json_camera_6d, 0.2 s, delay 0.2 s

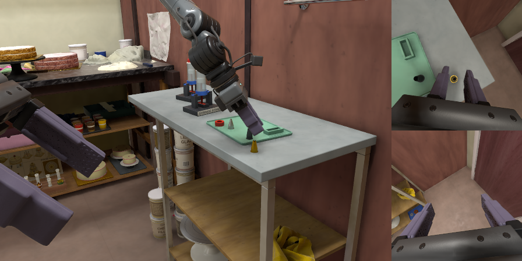R -103 44 272, 76 61 23, 4 31 -95, 94. L 148 -11 810, 58 79 19, -15 33 -93, 32. Base. Camera 330, -4 -94 -33
{"right": {"position": [-0.103, 0.044, 0.272], "rotation": [0.647, -0.733, -0.209, 0.044, 0.310, -0.950], "gripper": 0.094}, "left": {"position": [0.148, -0.011, 0.810], "rotation": [0.800, -0.516, -0.306, -0.146, 0.328, -0.933], "gripper": 0.032}, "base": [0.000, 0.000, 0.000]}

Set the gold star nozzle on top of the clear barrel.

{"right": {"position": [-0.103, 0.044, 0.272], "rotation": [0.648, -0.733, -0.209, 0.044, 0.310, -0.950], "gripper": 0.094}, "left": {"position": [0.149, 0.024, 0.822], "rotation": [0.800, -0.515, -0.308, -0.148, 0.329, -0.933], "gripper": 0.032}, "base": [0.000, 0.000, 0.000]}
